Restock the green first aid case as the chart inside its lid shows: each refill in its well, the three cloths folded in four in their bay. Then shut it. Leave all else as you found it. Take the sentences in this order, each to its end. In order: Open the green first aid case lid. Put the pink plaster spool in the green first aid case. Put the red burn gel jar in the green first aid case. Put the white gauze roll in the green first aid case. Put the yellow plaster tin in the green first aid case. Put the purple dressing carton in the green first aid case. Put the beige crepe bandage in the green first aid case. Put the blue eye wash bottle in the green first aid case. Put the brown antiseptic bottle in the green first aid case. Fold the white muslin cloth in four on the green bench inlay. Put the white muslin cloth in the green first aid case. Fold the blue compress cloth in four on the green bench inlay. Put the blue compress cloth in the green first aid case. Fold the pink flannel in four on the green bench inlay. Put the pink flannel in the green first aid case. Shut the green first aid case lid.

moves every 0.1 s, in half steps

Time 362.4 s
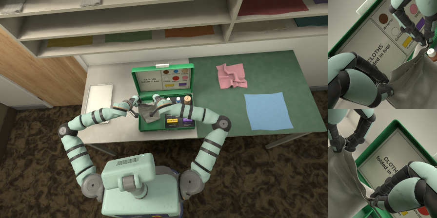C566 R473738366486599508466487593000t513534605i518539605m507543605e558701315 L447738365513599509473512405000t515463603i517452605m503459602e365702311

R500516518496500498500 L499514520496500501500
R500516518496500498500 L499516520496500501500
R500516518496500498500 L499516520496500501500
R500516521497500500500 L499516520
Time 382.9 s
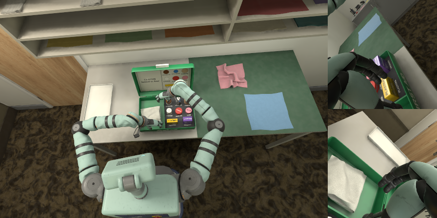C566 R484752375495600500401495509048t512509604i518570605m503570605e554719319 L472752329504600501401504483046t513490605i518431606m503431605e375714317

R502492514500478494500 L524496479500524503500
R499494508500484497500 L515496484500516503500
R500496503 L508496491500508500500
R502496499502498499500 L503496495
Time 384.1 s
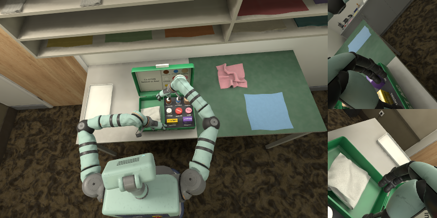C566 R486752378497600500400497497049t512509604i518570605m503570605e550718321 L478751327503600500400503497049t513492605i518430606m503430605e381714319

B501479500
B502473500
B503468500
B503463500
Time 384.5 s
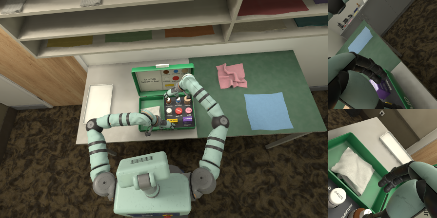C566 R499752380497600500400497497049t512509604i518570605m503570605e561718323 L491751328503600500400503497049t513492605i518430606m503430605e393714321

B503457499
B503452499
B503448500
B504444500
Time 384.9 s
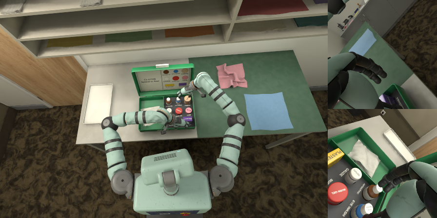C566 R522752382497600500400497497049t512509604i518570605m503570605e582718325 L513751330503600500400503497049t513492605i518430606m503430605e414714323

B505440499
B505438499
B504435500
B504432500
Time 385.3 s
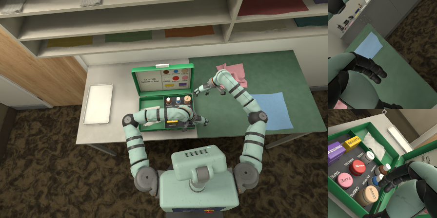C566 R550752385497600500400497497049t512509604i518570605m503570605e610718327 L542752333503600500400503497049t513492605i518430606m503430605e442715326

B505431500
B505430499
R499498498 B505428499
B505429500
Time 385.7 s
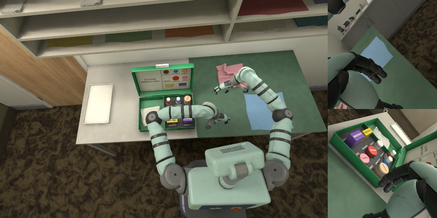C566 R582752388497600500400497497049t512509604i518570605m503570605e642718330 L574752336503600500400503497049t513492605i518430606m503430605e473714329

B505429500
B505430499
B505432499
B505433500
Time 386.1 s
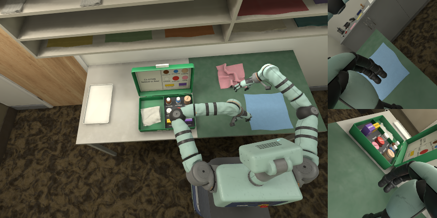C566 R614752391497600500400497497049t512509604i518570605m503570605e673718333 L605751339503600500400503497049t513492605i518430606m503430605e505714332

B505436500
B504439499
B504442499
B504446500
